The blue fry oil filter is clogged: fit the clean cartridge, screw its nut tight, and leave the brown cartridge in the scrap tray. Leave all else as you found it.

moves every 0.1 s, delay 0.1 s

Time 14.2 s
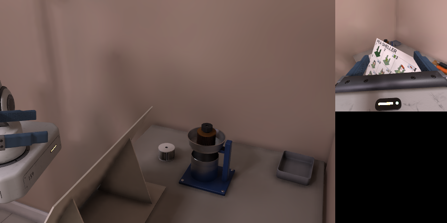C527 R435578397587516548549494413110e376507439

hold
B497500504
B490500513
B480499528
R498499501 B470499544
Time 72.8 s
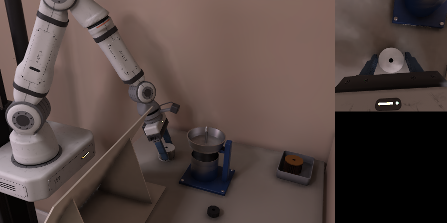C527 R501656490535593492478500402067e428525493

R500500500500499500484
hold
R500500500500500500500
hold
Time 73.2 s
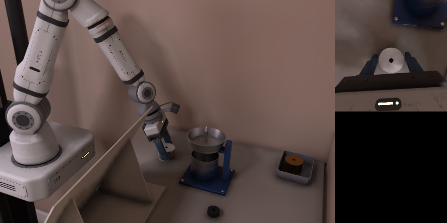C527 R501657490535593493479500402063e428525493

hold
hold
R500498500500500500496
R500489499500501500500
R500477499500502500500
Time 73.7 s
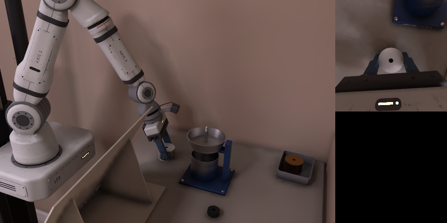C527 R501656490535593492479500402054e428525493

R500461500500504500500
R500449500500504500500
R502443498500504500500
R506442494500504500500
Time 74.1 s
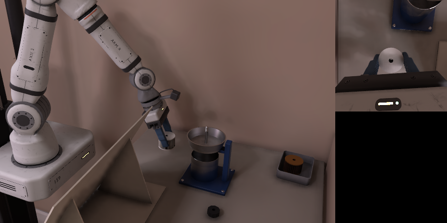C527 R501642490535593491475500403054e416520493

R513445488500505500500
R519448481500504500500
R527455475500504500500
R533461470500504500500
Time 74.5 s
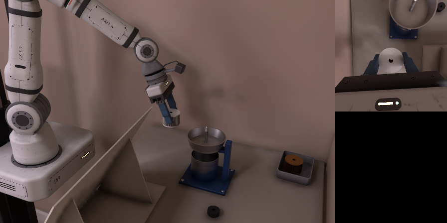C527 R506619485534593489469500405054e404518492

R537470466499504500500
R539476464499503500500
R539486464
R536497467500501500500
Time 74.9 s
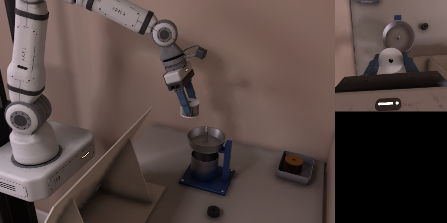C527 R520606472533593487464500407054e413520489

R524510478
R510517490
R501512499
hold
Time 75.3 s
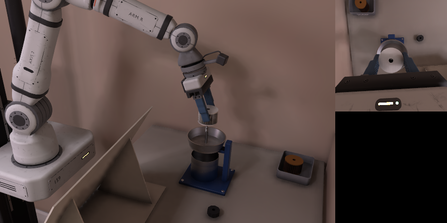C527 R530608462533594487463500407054e424523486

hold
R500500500
R500501500
R500504500
R499506500
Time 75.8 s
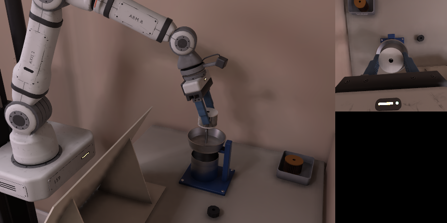C527 R530609462533593487463500407054e424523486

R499508500500499499500
R500510500
R500515500
R500520500
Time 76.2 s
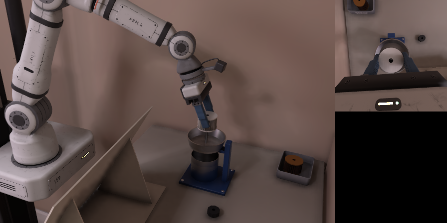C527 R530613462534593487464500407054e425524485

R500523500
R500523500500499500500
R500519500
R499515500
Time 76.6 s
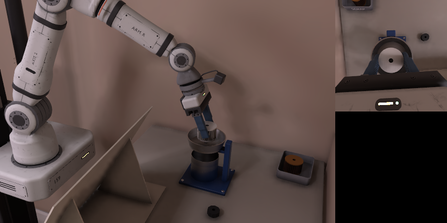C527 R530622462534593487465500407054e428525485

R499507500
R500502500
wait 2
R500501500500500500511
hold
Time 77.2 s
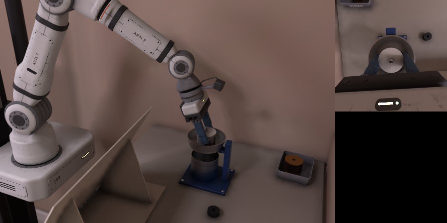C527 R530625462534593487465500406054e429526484

hold
hold
hold
hold
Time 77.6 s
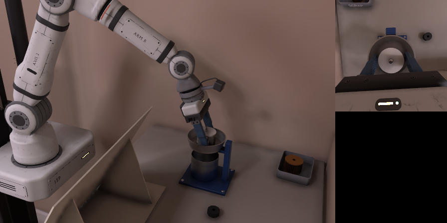C527 R530626462534593487465500406065e430526484

R500494500
R500484500
R500470498500501501485
R500456494500503502500
R500463481502506504500
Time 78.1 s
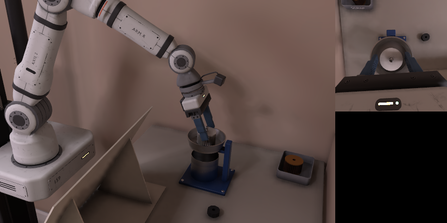C527 R530619462534593487465500407062e427525485

R501486463504509508500
R502510449506511512500
R502521445506511513500
R501526448506510512500
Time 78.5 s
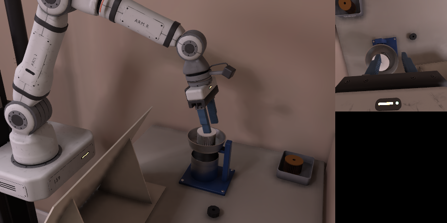C527 R530611452525596488456500410050e431527480

R501532452506509511500
R502540458506507509500
R501547465505506507500
R500551475503504505500
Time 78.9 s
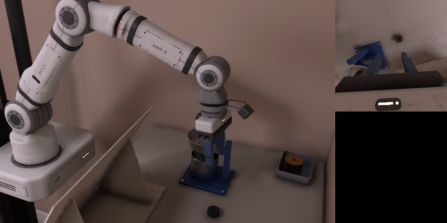C527 R530625429506600497443500418050e446538467

R500553484502502503500
R500547492501501502500
R500536497
R500521499
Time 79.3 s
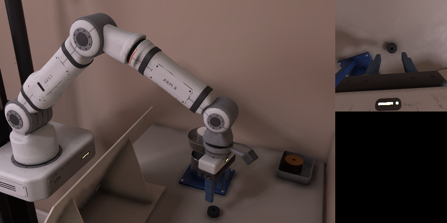C527 R530646421500600501440500420050e455548459

R500509500
hold
hold
hold
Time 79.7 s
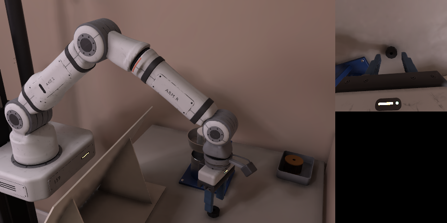C527 R530652421500600500439500420050e456550458

hold
R500508500500501500493
R500517500
R500522500
R500519500
R499512500
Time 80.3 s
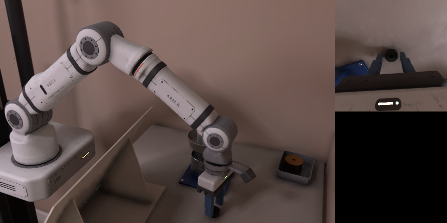C527 R530657421500600500439500421043e458552457

hold
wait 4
R500499500500500500460
R500499500500500500460
R500500500500500500460
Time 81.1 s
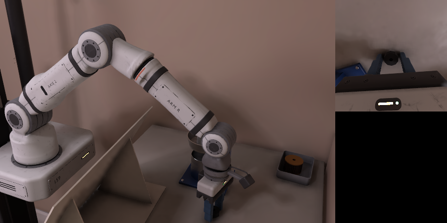C527 R530660421500600500439500421043e459554457

hold
R500500500500500500466
hold
R500494500
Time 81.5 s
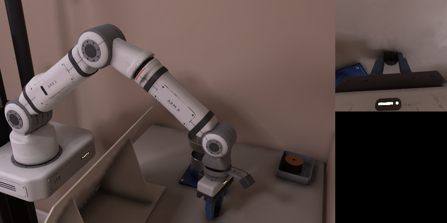C527 R530660421500600500439500421032e459554457

R500484500
R500469501
R499455501
R499446505
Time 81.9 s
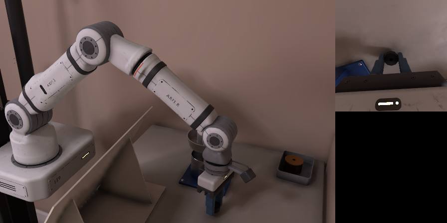C527 R530654421500600500439500421032e457551458

R499443510500499500500
R499445518500497500500
R498448527500495500500
R498454536500494500500
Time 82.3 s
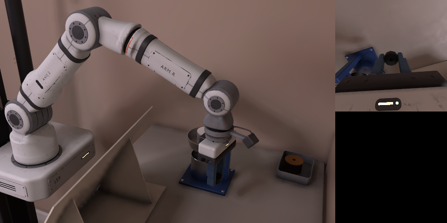C527 R530631425500600500440500420032e450543463

R497460542500493500500
R497467548500492501500
R497471551500491501500
R498479552501490500500
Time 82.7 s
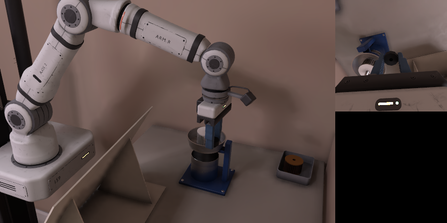C527 R529614441500600499448500414032e444535473

R497489551501490500500
R497502539501493500500
R499513521500496500500
R500516506
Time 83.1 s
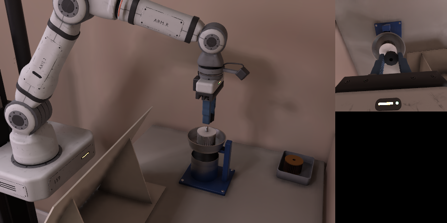C527 R529609461500600500460500409032e440531481

hold
hold
hold
hold
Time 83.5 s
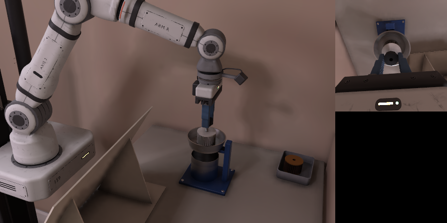C527 R529613463500600500461500408032e440531481

R500503500
R500506499
R500507499
R500507500
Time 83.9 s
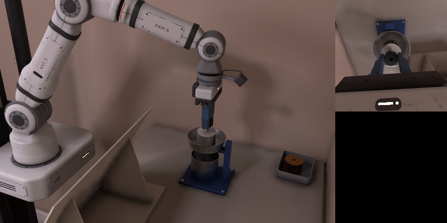C527 R529615463500600500461500408032e440532481

R499507500
R499507500
hold
hold
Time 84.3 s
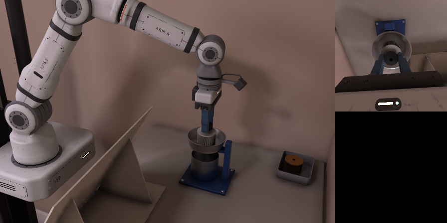C527 R529617463500600500461500408032e441532481

R500501500500510500500
R500501500500523500500
R500501500500538500500
R500501500501550500500
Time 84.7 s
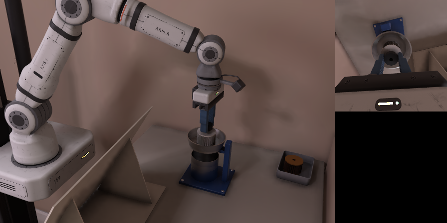C527 R529617463500600500448500415032e441532481

R500501501501557500500
R500501501501560500500
R500501501501561500500
R500501501501561500500
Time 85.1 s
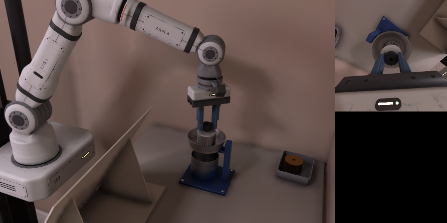C527 R528617463500600499404500474032e441532481

R501501501501561500500
R501501501501561499500
R501501501501562499500
R501501501501562499500
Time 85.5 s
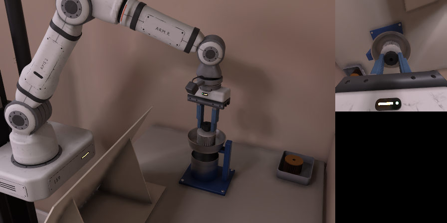C527 R528617463500600499424500564032e441532481

R501501501501561500500
R501501501501561500500
R501501501501561499500
R501501501501561499500
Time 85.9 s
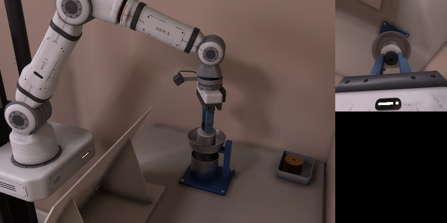C527 R528617463499600499489501599032e441532481

R501501501501561499500
R501501501502561499500
R501501500502561499500
R501501500501562499500
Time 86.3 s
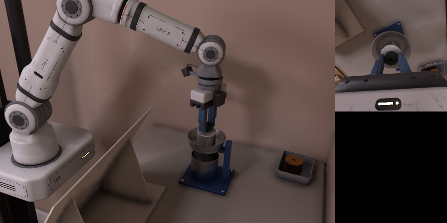C527 R528618463499600499575501566032e441532481

R501501500501562499500
R501501500501561499500
R501501500501561499500
R501501500501561499500
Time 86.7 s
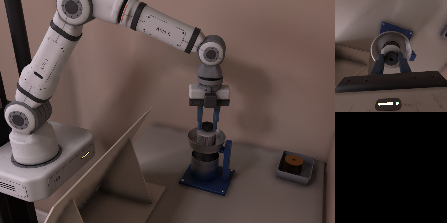C527 R528618463499600500600501496032e442532481

R501501500501561499500
R501501500501561499500
R501501500500560499500
R501501500500556499500
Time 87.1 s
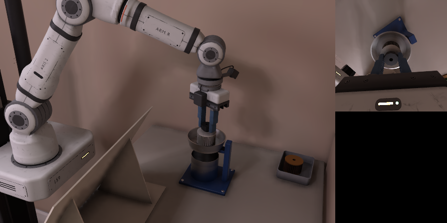C527 R529618463499600500562500422032e441532481

R500501500501544499500
R500501500500530500500
R500501500500516500500
hold
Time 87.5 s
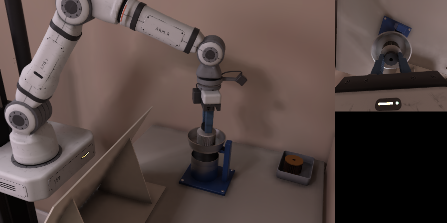C527 R529618463500600500502500400032e441532481

R500501500500502500500
hold
hold
R500501500500500500510
hold
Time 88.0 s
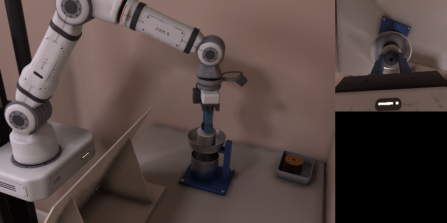C527 R529618463500600500499500400032e441532481

hold
hold
R500499500500499500500
R500499500500490500500
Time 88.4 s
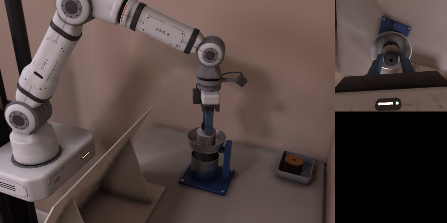C527 R529618463500600500499500400042e441532481

R500499500500479500500
R500499500500465500500
R500499500500454500500
R500499500500446500500
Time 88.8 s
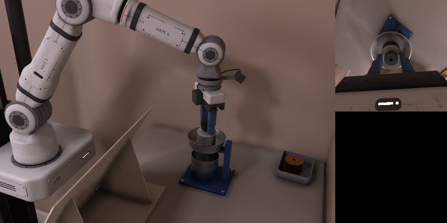C527 R529618463500600500527500404042e441532481

R500500500500443499500
R500500500499442499500
R499500500499442500500
R500499501499442500500
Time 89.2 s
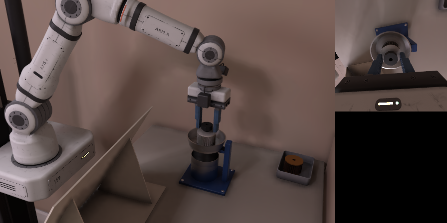C527 R529618463500600500592500460042e441532481

R500500500500442500500
R500500500500442500500
R500500500499442500500
R500500500499442500500
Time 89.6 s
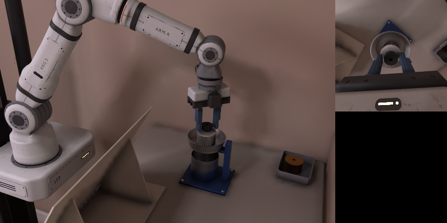C527 R529618463500600500591500541042e441532481

R499499500499442500500
R500499500500442500500
R500500500500442500500
R500500500499442500500
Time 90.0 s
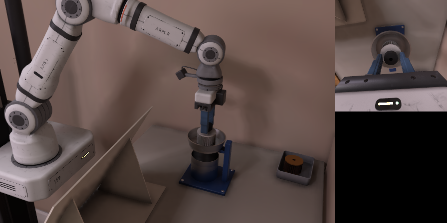C527 R529617463500600500532500595042e441532481

R500500500499442500500
R500499500500442500500
R500500500500442500500
R499500500499442499500
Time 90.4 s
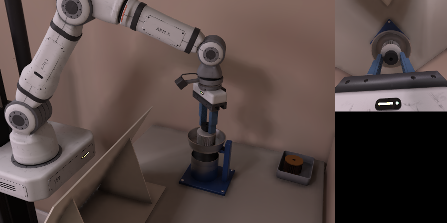C527 R529618463499600500461500592042e441532481

R499500500499442499500
R500499500499442500500
R500500500499442500500
R500500500500442500500
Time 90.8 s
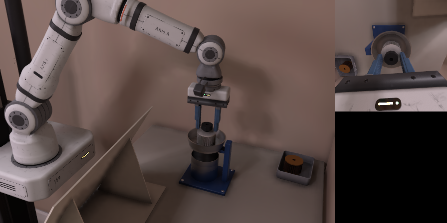C527 R529618463500600500403500524042e441532481

R500500500500442500500
R500500500499444500500
R500500500499448500500
R500499500500460500500
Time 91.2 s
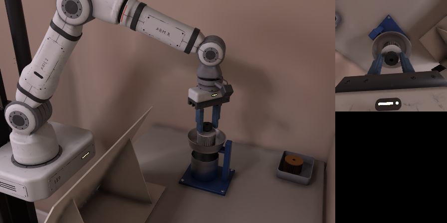C527 R529618463500600500416500446042e441532481

R500500500500472500460
R500500500500485499460
R499499501500495499460
R500499500500500500461
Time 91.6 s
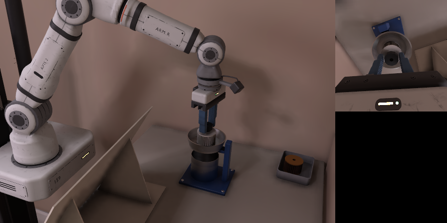C527 R529618463500600500439500421038e441532481

hold
hold
R500500500500502500500
R500500500500510500500
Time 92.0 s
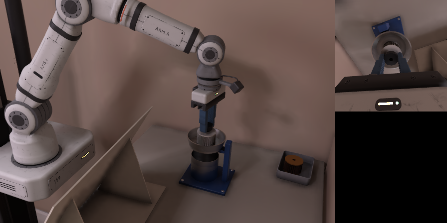C527 R529618463500600500439500421030e441532481

R500500500500521500500
R500500500501535500500
R500500501501547500500
R500500501501554500500
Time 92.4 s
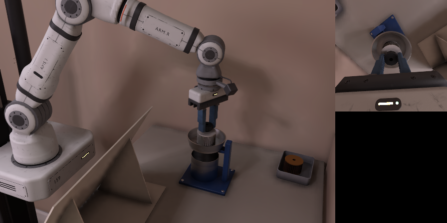C527 R528618463500600500415500448030e441532481

R500500501501557500500
R500500501501558500500
R501500501501558500500
R501500501501558500500
